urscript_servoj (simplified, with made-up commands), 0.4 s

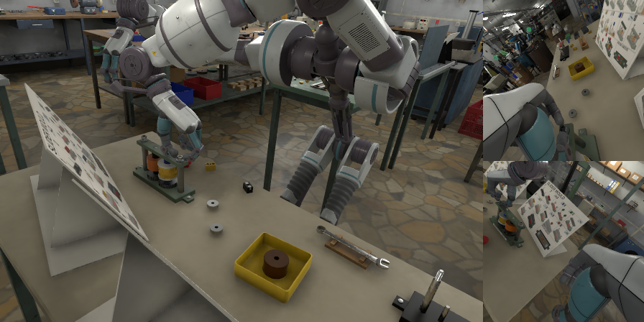R joints 11 79 46 115 91 -79 -1, 572 -533 202, 0 0 -100, 94 35 0, 44, tips 21 26 153, 30 90 155, 6 90 154. L joints 156 -5 -131 84 130 -95 173, 683 -71 112, 0 1 -100, 34 -94 -1, 5, tips 24 -40 133, 27 -77 135, 8 -55 93. Torso joints 350. Base. Camera 1152 532 514, -67 -57 -47, -67 74 7
right: servoj([0.1892, 1.3759, 0.8078, 2.0085, 1.5965, -1.3791, -0.0254])
right: rq_move(160)
right: set_thumb([0.021, 0.026, 0.153])
right: set_index([0.030, 0.090, 0.155])
right: set_middle([0.006, 0.090, 0.154])
left: servoj([2.7222, -0.0842, -2.2923, 1.4574, 2.2756, -1.6664, 3.0160])
left: rq_move(244)
left: set_thumb([0.024, -0.040, 0.133])
left: set_index([0.027, -0.077, 0.135])
left: set_middle([0.008, -0.055, 0.093])
set_torso([0.350])
set_base([0.000, 0.000, 0.0000])

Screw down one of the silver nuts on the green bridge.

right: servoj([0.1901, 1.3701, 0.8109, 2.0083, 1.5968, -1.3813, -0.0288])
left: servoj([2.7323, -0.0936, -2.3071, 1.4511, 2.3019, -1.6610, 3.0179])
left: set_index([0.026, -0.076, 0.135])
